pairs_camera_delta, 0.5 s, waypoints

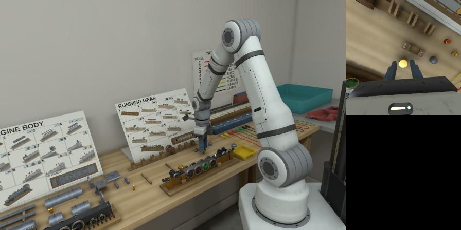R 147 157 1071, 9 94 32, 44 -33 84, 37. Base. Camera 1403, -9 -94 -33

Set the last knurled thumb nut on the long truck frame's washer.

position x=+0 y=+5 z=+2 grip=-37 | base forward=+0 left=+0 turn_left=+0.0
